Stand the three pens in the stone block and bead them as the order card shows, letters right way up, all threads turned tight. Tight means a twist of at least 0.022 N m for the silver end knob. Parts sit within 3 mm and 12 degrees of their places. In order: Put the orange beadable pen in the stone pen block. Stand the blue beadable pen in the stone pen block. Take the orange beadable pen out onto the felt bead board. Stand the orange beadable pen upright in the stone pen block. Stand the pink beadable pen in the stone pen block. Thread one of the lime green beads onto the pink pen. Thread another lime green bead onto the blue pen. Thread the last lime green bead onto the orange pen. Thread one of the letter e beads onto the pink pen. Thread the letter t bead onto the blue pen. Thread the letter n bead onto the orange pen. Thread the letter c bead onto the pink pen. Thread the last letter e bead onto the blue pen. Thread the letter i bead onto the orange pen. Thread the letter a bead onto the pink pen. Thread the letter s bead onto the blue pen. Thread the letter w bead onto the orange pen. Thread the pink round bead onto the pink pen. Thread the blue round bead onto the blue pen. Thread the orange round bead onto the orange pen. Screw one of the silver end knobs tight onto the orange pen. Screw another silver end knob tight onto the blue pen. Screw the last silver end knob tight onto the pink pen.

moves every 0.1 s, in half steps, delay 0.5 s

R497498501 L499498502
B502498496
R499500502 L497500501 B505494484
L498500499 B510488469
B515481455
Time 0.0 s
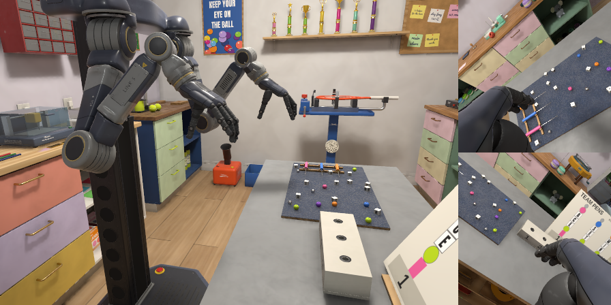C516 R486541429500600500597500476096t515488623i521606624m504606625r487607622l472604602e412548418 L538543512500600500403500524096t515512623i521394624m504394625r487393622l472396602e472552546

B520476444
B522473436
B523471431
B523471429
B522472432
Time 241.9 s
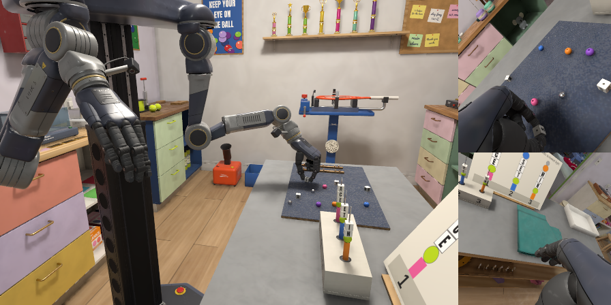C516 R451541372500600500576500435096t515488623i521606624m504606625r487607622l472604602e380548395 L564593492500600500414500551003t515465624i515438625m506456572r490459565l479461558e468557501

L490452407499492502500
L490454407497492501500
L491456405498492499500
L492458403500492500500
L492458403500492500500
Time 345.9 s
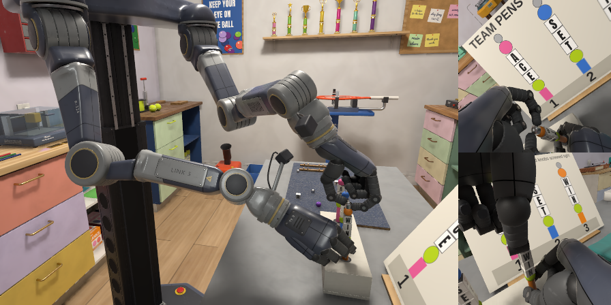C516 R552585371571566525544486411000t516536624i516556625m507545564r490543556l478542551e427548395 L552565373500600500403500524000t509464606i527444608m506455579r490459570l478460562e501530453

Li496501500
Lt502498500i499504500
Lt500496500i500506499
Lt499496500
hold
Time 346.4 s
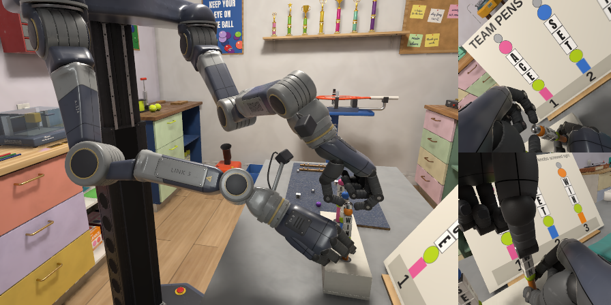C516 R552585371571566525544486411000t516536624i516556625m507545564r490543556l478542551e427548395 L552565373500600500403500524007t516468606i520438608m506455579r490459570l478460562e501530453

Lt498498499i501503499
Lt497498499i502503499
Lt496497499i503504499
Lt496497499i503504499
Lt496496499i503504498
Li502505498
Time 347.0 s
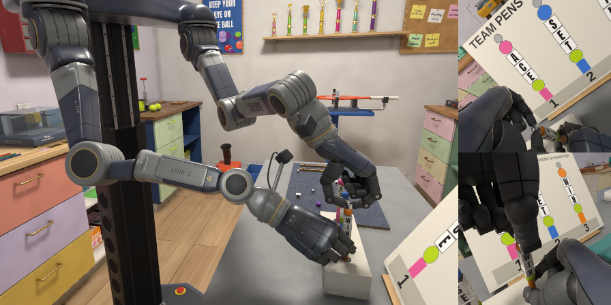C516 R552585371571566525544486411000t516536624i516556625m507545564r490543556l478542551e427548395 L552565373500600500403500524002t518466607i518442608m506455579r490459570l478460562e501530453

Lt498497500i502505499
Lt498500501i502502500
Lt496503500i503499499
Lt496504500i503497499
Lt499503500i500496500
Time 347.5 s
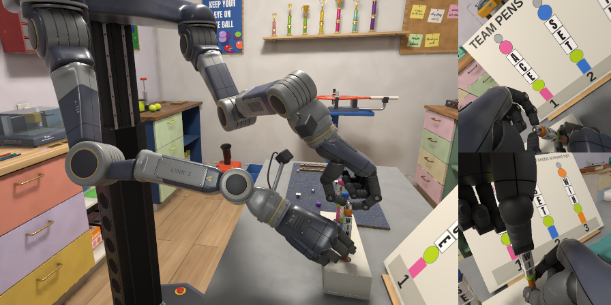C516 R552585371571566525544486411000t516536624i516556625m507545564r490543556l478542551e427548395 L553565373500600500403500524000t513464606i523443609m506455579r490459570l478460562e501530453

Lt505503500i496495500
Lt510503500i492496500
Lt510503500i491498500
Lt506500500i494500500
Lt502498500i498503500
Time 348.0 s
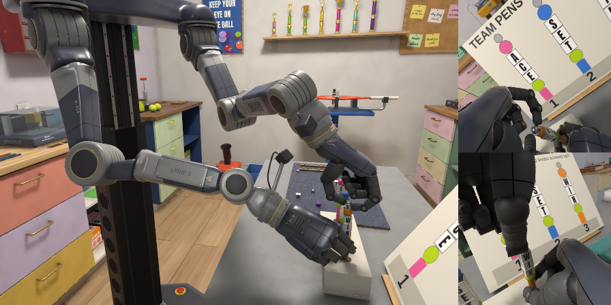C516 R552585371571566525544486411000t516536624i516556625m507545564r490543556l478542551e427548395 L552565373500600500403500524001t508465606i528443608m506455579r490459570l478460562e501530453

Lt500496499i500506499
Lt500496499i501506499
hold
Lt499498500
Lt498498500i502503499
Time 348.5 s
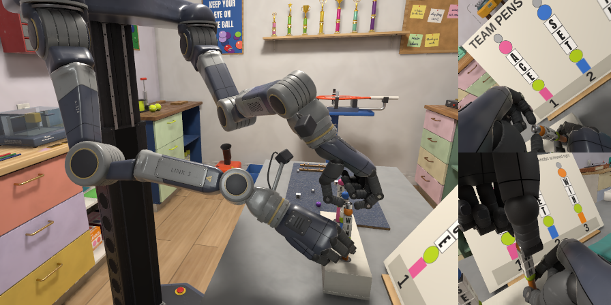C516 R552585371571566525544486411000t516536624i516556625m507545564r490543556l478542551e427548395 L552565372500600500403500524007t518469606i518438608m506455579r490459570l478460562e501530453

Lt497497499i503503499
Lt496497499i503504499
Lt496497499i503504499
Lt496497500i502505499
Lt498497500i502504499
Lt499497499i501504498
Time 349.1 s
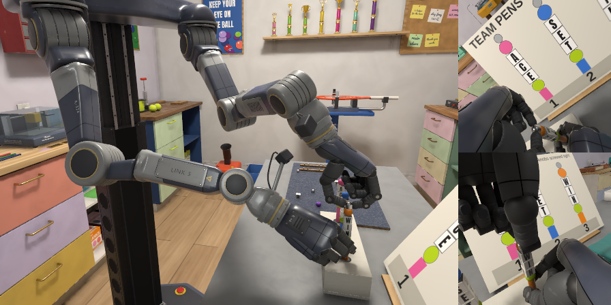C516 R552585371571566525544486411000t516536624i516556625m507545564r490543556l478542551e427548395 L552565373500600500403500524002t518466607i519442609m506455579r490459570l478460562e501530453

Lt497502500i503500499
Lt495504500i503497499
Lt497505501
Lt502504500i497496500
Lt508503500i493496500
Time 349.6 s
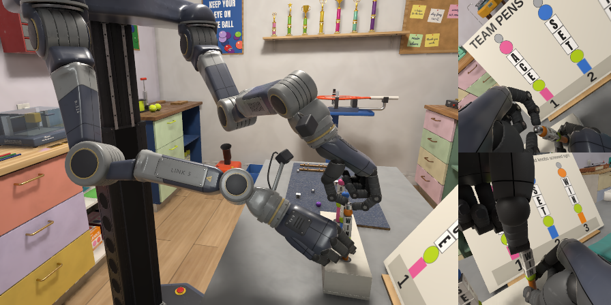C516 R552585371571566525544486411000t516536624i516556625m507545564r490543556l478542551e427548395 L553565373500600500403500524000t511462606i525444609m506455579r490459570l478460562e501530453

Rt499506499 Lt510503500i490497500
Lt508501500
Lt504499500i497502500
Lt501497500i500505500
Lt500496499i501506499
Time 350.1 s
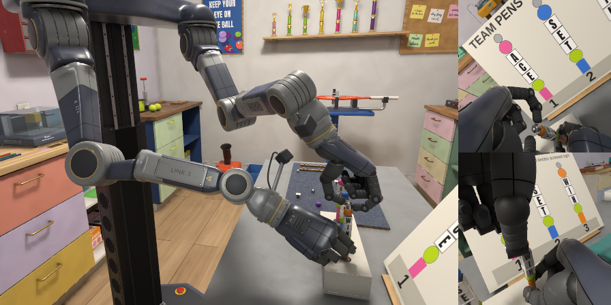C516 R552585371571566525544486411000t516536624i516557625m507545564r490543556l478542551e427548395 L552565372500600500403500524003t508466606i527441608m506455579r490459570l478460562e501530453

hold
Lt499498499
Lt498498499i501503499
Lt497498499i502503499
Lt496497500i503503499
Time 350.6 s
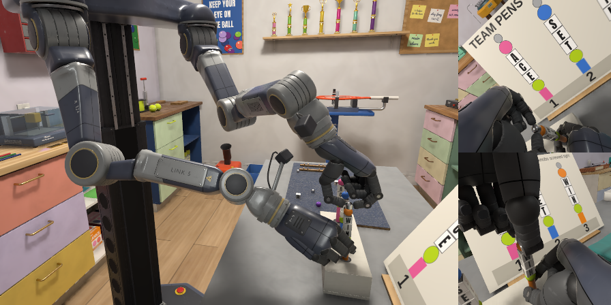C516 R552585371571566525544486411000t515536624i516557625m507545564r490543556l478542551e427548395 L552565373500600500403500524005t519467606i518440608m506455579r490459570l478460562e501530453

Lt496497500i503504499
Lt496497500i503504499
Lt497497500i502505499
Li501504499
Lt498501500i502501499
Lt496504500i503498499
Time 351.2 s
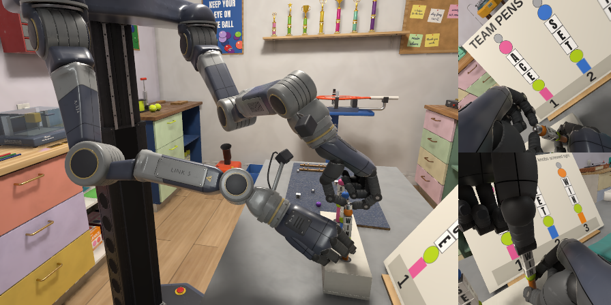C516 R552585371571566525544486411000t515536624i516557625m507545564r490543556l478542551e427548395 L552565373500600500403500524001t514464606i521443608m506455579r490459570l478460562e501530453

L495500502t496505500i503497499
Lt500504500i500497500
Lt506503500i495496500
Lt510503500i491496500
Lt510502500i492497500
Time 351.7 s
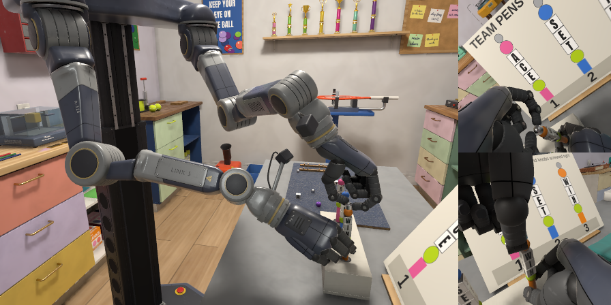C516 R552585371571566525544486411000t515536624i516557625m507545564r490543556l478542551e427548395 L553565373500600500403500524000t510462606i526444608m506455579r490459570l478460562e501530453

R497498501 Lt505500500i495501500
Lt502498500i499504500
Lt500496500i500506500
Lt499496500i500506499
hold
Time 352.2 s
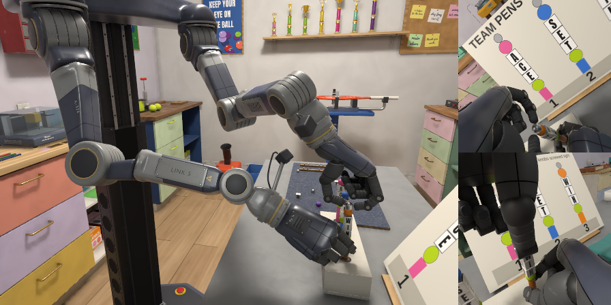C516 R552585371571566525544486411000t515536624i516557625m507545564r490543556l478542551e427548395 L552565373500600500403500524007t515468606i521438608m506455579r490459570l478460562e501530453

Lt498498500i501503499
Lt498498499i502503499
Lt497498499i503503499
Rt501506498 Lt496497499i503503499
Li503504499
Lt497497500i503504499
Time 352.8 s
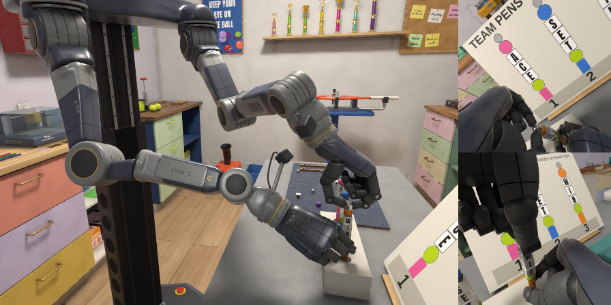C516 R552585371571566525544486411000t515536624i516557625m507545564r490543556l478542551e427548395 L552565373500600500403500524002t518466606i518442608m506455579r490459570l478460562e501530453

hold
Lt497501500i501502499
Lt496504500i502499499
Lt495504500i503497499
Lt499503501i502497500
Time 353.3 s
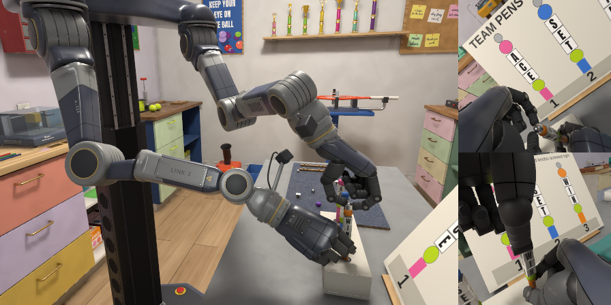C516 R552585371571566525544486411000t516536624i516557625m507545564r490543556l478542551e427548395 L553565373500600500403500524000t513463606i523443609m506455579r490459570l478460562e501530453

Lt504503500i497496500
Lt509503500i493496500
Lt510503500i491497500
Lt507501500i494500500
Lt503499500i497503500
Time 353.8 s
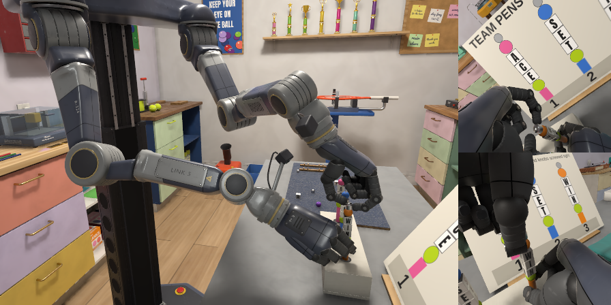C516 R552585371571566525544486411000t516536624i516557625m507545564r490543556l478542551e427548395 L553565373500600500403500524001t508465606i527443608m506455579r490459570l478460562e501530453

Lt501497500i500505500
Lt500496499i501506499
Lt499497499
Lt498498500i500503499
Lt498498500i501503499
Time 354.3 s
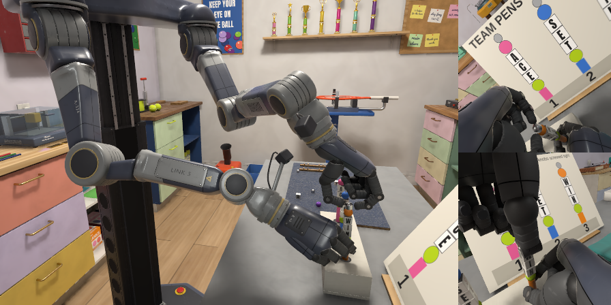C516 R552585371571566525544486411000t516536624i516557625m507545564r490543556l478542551e427548395 L552565373500600500403500524007t518469606i519438608m506455579r490459570l478460562e501530453

Lt497498500i502503499
Lt497498499i503503499
Lt496497499i503503499
Lt497497500i503504499
Lt497497500
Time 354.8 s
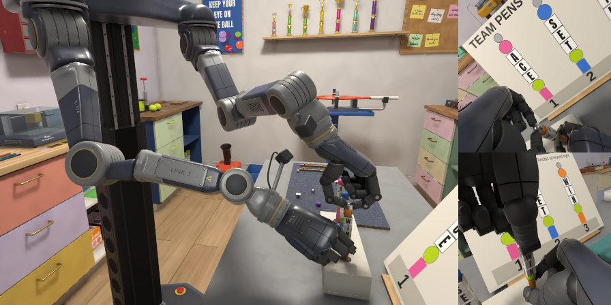C516 R552585371571566525544486411000t516536624i516557625m507545564r490543556l478542551e427548395 L552565373500600500403500524002t518465606i519443608m506455579r490459570l478460562e501530453

Li501504499
Lt498501500i500502499
Lt497504500i502500499
Lt496505500i503497499
hold
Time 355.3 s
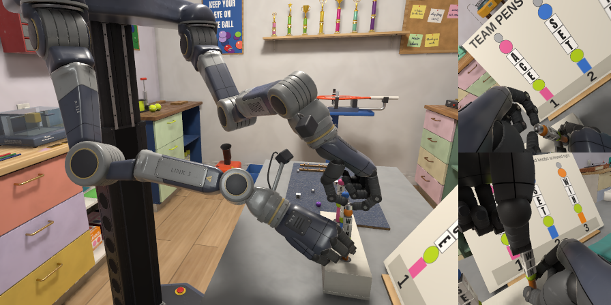C516 R552585371571566525544486411000t516536624i516557625m507545564r490543556l478542551e427548395 L553565373500600500403500524000t513462606i524444609m506455579r490459570l478460562e501530453

Lt502503501i498497500
Lt507503500i494496500
Lt509503500i491497500
Lt499500500i501500500
Lt500500501i500499500m500501498r500500499
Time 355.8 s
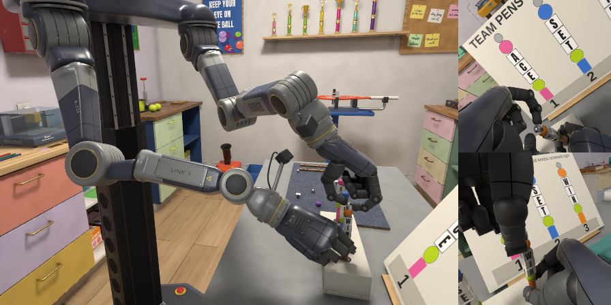C516 R552585371571566525544486411000t516536624i516557625m507545564r490543556l478542551e427548395 L553565373500600500403500524000t508464606i528443608m506455579r490459570l478460562e501530453

Lt503502500i497498499m500501496r500500498l500500499
Li495497500m500501496r500500498l501501497
L497498501t503499500i497501500r500500498
L497500496i498502500r500500498
L497500496
